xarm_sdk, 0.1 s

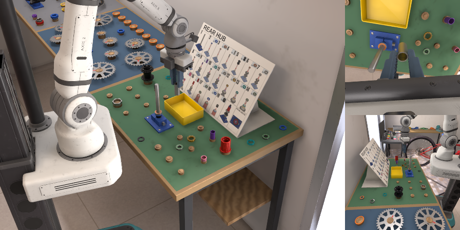R 423 144 202, 1 0 -100, 53 -85 1, 19. Camera 106 -1068 1023, 19 77 -61, 97 -26 -3
arm.set_servo_cartesian([423.0, 143.6, 201.8, 179.6, -0.1, 32.0])
arm.set_gripper_position(143)

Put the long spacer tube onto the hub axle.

arm.set_servo_cartesian([387.0, 165.1, 235.6, 179.9, 0.1, 32.1])
arm.set_gripper_position(106)
